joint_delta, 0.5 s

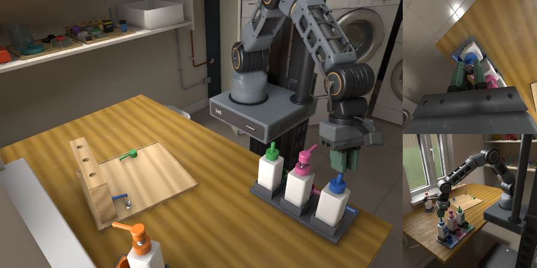R joints -65 33 88 -1 44 1, 298 502 219, 12 23 -97, 90 -44 0, 17. Torso joints 535. Base. Camera 849 693 647, -51 -66 -55, -77 64 -5

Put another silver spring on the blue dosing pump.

R501509504501487499498 B500500500
